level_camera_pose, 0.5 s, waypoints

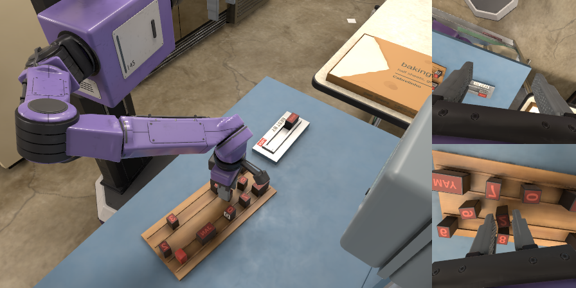R 30 722 456, 0 100 0, -45 0 -89, 28. L 18 463 892, 0 100 0, 47 0 89, 94. Camera 773, 0 76 64, 100 0 0
R507680364500600500455500411028 L504616473500600500547500589094

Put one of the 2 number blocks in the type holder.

R507684364500600500455500411028
